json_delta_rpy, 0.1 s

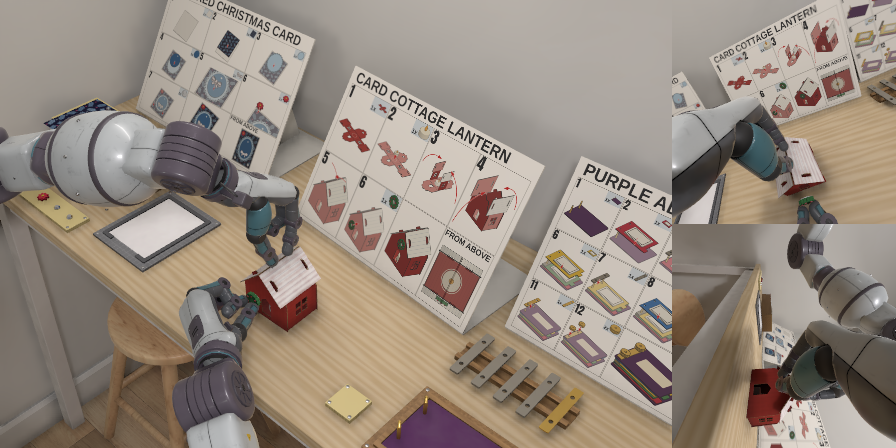R 693 9 70, 88 25 -42, -8 92 37, 0, tips 21 47 153, 25 67 156, 9 54 87. L 780 23 124, 2 -14 -99, -99 -15 0, 3, tips 21 -41 153, 24 -75 155, 9 -54 93. Base. Camera 150 -786 1006, 53 57 -63, 73 -68 0

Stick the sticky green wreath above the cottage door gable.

{"right": {"position": {"x": 0.3, "y": 0.5, "z": -0.2}}, "left": {"grip": 0.04}}
